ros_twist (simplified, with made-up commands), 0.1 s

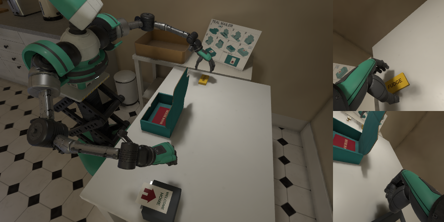R 632 -317 871, 10 14 -99, 57 80 17, 0, tips 21 44 80, 17 48 124, 6 43 74, -10 40 66, -22 39 60. L 622 431 851, -1 0 -100, -100 -1 1, 85, tips 15 3 124, 21 -97 125, 4 -97 125, -13 -97 121, -28 -98 106. Base. Camera 758 -655 1476, -25 68 -69, 94 35 1

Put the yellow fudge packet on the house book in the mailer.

right_twist: {linear: {x: 0.000, y: 0.000, z: 0.000}, angular: {x: 0.00, y: 0.00, z: 0.00}}
right_gripper: {position: 0.000}
right_thumb: {thumb_x: 0.000, thumb_y: 0.000, thumb_z: 0.000}
right_index: {index_x: 0.000, index_y: 0.000, index_z: 0.000}
right_middle: {middle_x: 0.000, middle_y: 0.000, middle_z: 0.000}
right_ring: {ring_x: 0.000, ring_y: 0.000, ring_z: 0.000}
right_little: {little_x: 0.000, little_y: 0.000, little_z: 0.000}
left_twist: {linear: {x: 0.030, y: 0.024, z: -0.115}, angular: {x: 0.00, y: 0.01, z: -0.06}}
left_gripper: {position: 0.085}
left_thumb: {thumb_x: 0.000, thumb_y: 0.000, thumb_z: 0.000}
left_index: {index_x: 0.000, index_y: 0.000, index_z: 0.000}
left_middle: {middle_x: 0.000, middle_y: 0.000, middle_z: 0.000}
left_ring: {ring_x: 0.000, ring_y: 0.000, ring_z: 0.000}
left_little: {little_x: 0.000, little_y: 0.000, little_z: 0.000}
cmd_vel: {linear: {x: 0.000, y: 0.000}, angular: {z: 0.00}}
